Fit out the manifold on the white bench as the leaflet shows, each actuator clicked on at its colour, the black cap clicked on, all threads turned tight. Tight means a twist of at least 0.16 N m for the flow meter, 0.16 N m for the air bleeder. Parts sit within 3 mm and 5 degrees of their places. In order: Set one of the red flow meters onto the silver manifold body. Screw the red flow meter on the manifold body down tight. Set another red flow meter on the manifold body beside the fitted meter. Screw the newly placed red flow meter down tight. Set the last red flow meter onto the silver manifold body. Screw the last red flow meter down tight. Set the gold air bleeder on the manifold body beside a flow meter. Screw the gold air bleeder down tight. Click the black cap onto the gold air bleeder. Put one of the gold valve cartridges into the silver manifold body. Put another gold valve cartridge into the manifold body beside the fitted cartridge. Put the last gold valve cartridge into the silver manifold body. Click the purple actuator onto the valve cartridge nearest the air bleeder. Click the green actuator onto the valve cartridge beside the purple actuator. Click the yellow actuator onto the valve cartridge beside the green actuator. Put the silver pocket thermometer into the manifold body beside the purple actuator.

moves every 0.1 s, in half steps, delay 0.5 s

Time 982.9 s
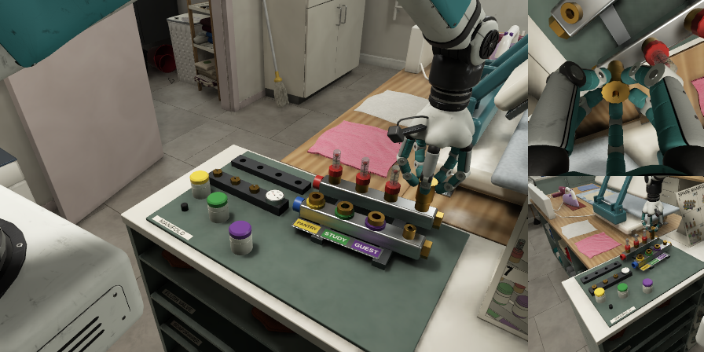C535 R571604395500600500550500587030t500477647i521493647m514518646r486518647l478492647e499490343

R499498498502606499500t500520488i474509482m483480483r515476482l526509482
R499498498500604500500i473510481m482479482r515475481l527509481
R499496498500604500500m482479483
R499496498500606500500t500520488i473510481m482479483l528510481
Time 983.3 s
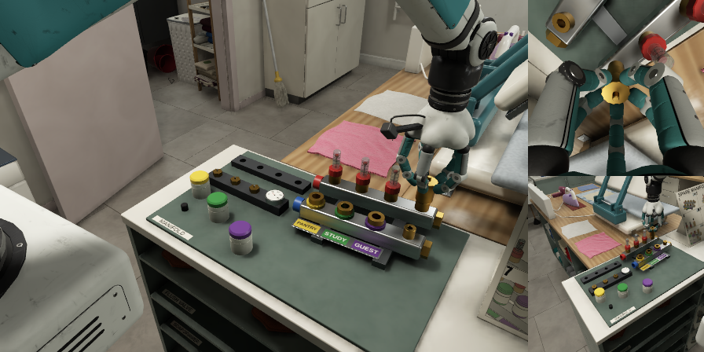C535 R571605395500600500571500570027t500479646i520493646m514517645r488518645l479493646e500490343

R499496498500606500500t500521487i472510480m482478482r516474480
R499496498500604500500
R497496499500604500500l528510480
R497496499499594498500
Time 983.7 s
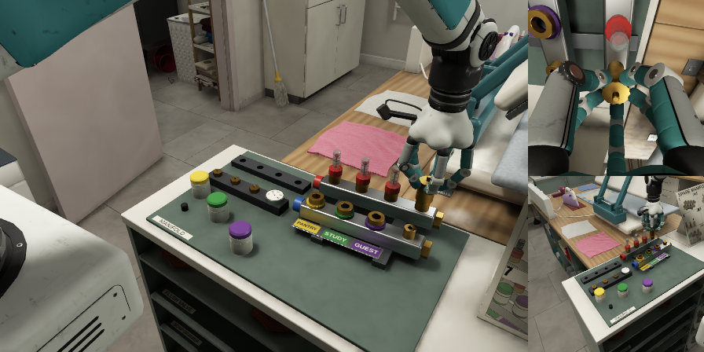C535 R571605395500600500600500491026t500479645i520493645m513516645r488518645l480493645e500491343

R497496499499578498500l529510480
R497496499502570499500t500519489i474510482m483481484r513475482l526509482
R499496498502566499500t500521487i472512480m480479481r514472479l529508480
R499496498500546500500m479479481l529507480
